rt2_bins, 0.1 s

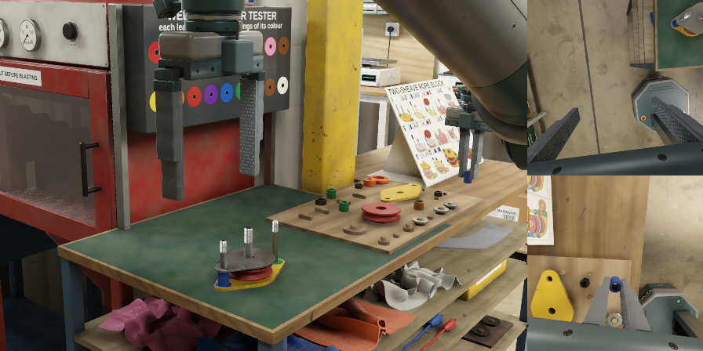R 439 -623 77, 0 -1 -100, -99 15 0, 19. L 408 416 283, 0 0 -100, 0 -100 0, 128. Base. Camera -68 985 474, 56 -79 -25, -81 -58 2

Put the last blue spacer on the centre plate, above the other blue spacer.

0 131 143 138 128 128 128 236 128 128 128 128 128 128 0 128 128 128
